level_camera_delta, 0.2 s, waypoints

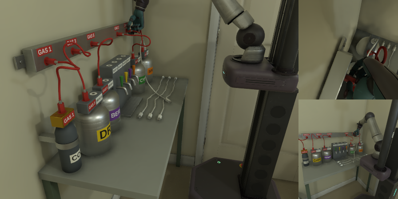R -123 172 1301, -52 60 -60, 17 77 62, 0, tips 16 40 104, 18 64 107, 6 45 63, -10 43 56, -22 42 51. Base. Camera 508, 0 41 91, 100 0 0

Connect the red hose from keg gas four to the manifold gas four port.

R493498498501498501500t506522484i505474483m500500500r500500500l500500500 B500500500
